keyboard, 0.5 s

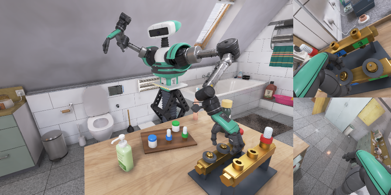R -213 -3 949, 0 100 0, -89 0 -46, 96, tips 15 -12 123, 21 106 124, 4 106 125, -13 107 122, -28 104 102. L 281 384 440, -2 100 -1, -66 -1 75, 52, tips 16 -13 125, 23 -80 125, 7 -80 126, -10 -41 66, -22 -39 59. Base. Camera 1393, -2 34 94, 100 7 0

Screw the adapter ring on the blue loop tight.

L> f3 q41 x6 thumb -1 -5 0 index 0 5 0 middle 0 6 0
